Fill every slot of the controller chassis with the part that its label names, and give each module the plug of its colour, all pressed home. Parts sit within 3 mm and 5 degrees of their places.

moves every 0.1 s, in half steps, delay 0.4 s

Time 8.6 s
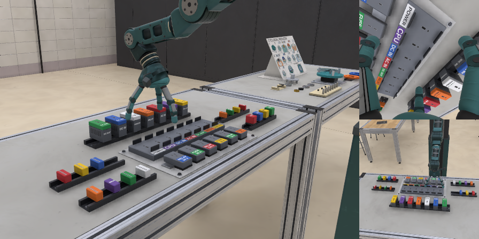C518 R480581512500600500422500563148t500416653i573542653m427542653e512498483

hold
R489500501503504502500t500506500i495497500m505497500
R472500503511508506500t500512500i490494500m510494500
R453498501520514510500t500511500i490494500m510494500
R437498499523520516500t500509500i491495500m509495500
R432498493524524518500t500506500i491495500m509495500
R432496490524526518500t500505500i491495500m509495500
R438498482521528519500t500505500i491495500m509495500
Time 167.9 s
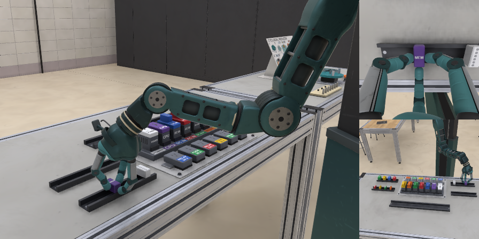C518 R463603435484598514593510535022t500481653i517510653m484509653e554555432

Rt500530480i463478468m531482473
Rt500526485i468481475m525486480
hold
R500496500
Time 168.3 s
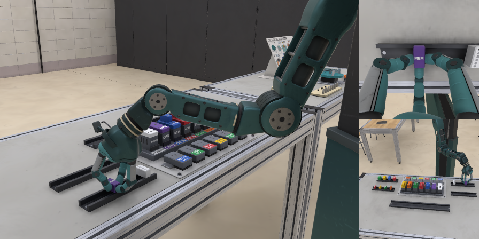C518 R463603435484598513593511535013t500483651i515509651m491505649e554555433

R500476500
R502452504
R507430524
R514420547t500526484i468480474
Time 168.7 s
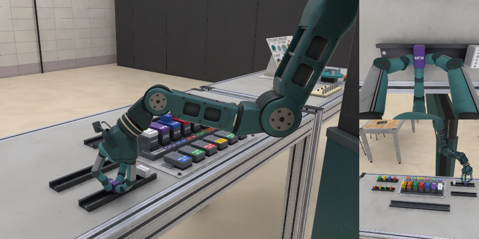C518 R463603435484598513593511535013t500483651i515509651m491505649e554555433

R518428575t500528482i466479471m527485478
R523446593502500500500t500531479i463477466m530483473
R527464605t500534476i460475461m533481468
R531478608502500500500i460476461m533481469
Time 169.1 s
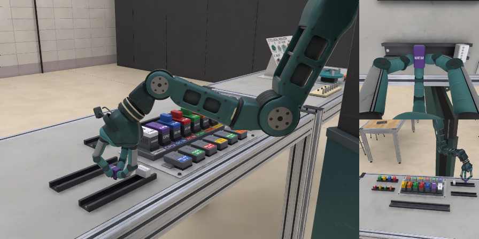C518 R464590439483598513593511535013t500483651i515509651m491505649e553555434

R530488612t500529482i465478470m528484477
R530494612502500500500t500526484i468480474m524486481
R528496612i468479474
R530496612502500502500i468479474
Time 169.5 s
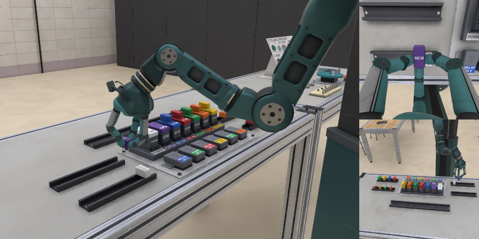C518 R469582457483598514593511535013t500483651i515509651m491505649e553554439

R530496612i468479474
R531498610i468479473
R527498605i468479473
R525500597502500500500t501526484i468479473
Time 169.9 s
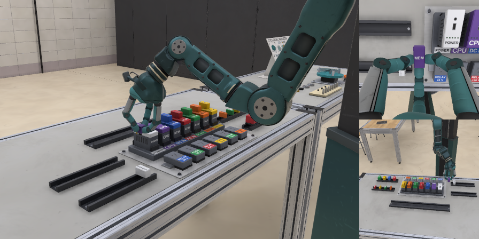C518 R475581480482597515593512536013t500483651i515509651m491505649e554554447

R520508573t501526484i468479473
R512514545t501526484i468479473
R505512518t501526484i468478473
Rt501526484i469478473
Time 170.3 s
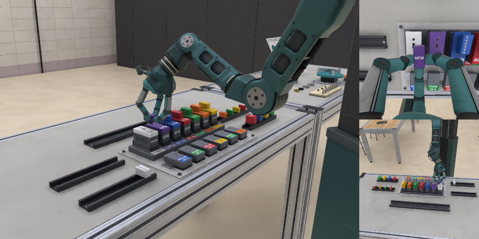C518 R481580503481597515593512536013t500483651i515509651m491505649e553551457

Rt501526484i469478473
Rt501526484i469478473m524486481
Rt501526484i469478473m524486482
R500506500498502498500t501526484i469478473
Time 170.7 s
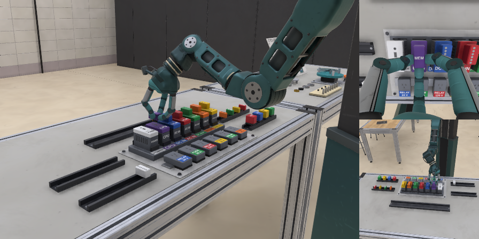C518 R483582511481597515592512536013t500483651i515509651m491505649e553549463

R500512500498504496500t501526484i469478473
R498514500t501526484i469478473
R498514498498502498500t501526484i468478473
R498514500496500496500t501526484i468477473m524487482
R498514502494500492500t501526484i468477473
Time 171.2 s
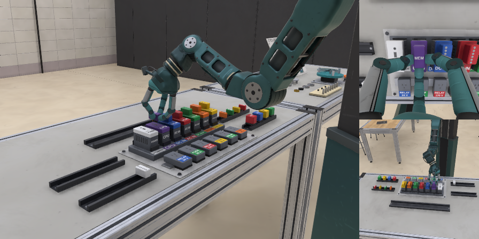C518 R483583511482597515593512535013t500483651i515509651m491505649e553549463

R498514502494500492500t501530481i465476468m528484478
Rt501533478i462474462m531482473
Rt501535474i459473456m534481467
Rt501535474i459473457
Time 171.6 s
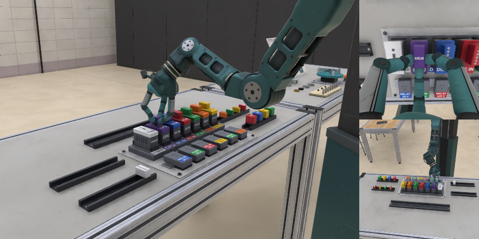C518 R483585511484598514594510534013t500483651i515509651m491505649e552548463

R500514502496500498500t501535474i459473457m534481468
R498518504492500494500t501535474i459473456
R496526506487500489500t501535474i459473456
R496532506489500489500t501534475i459473456
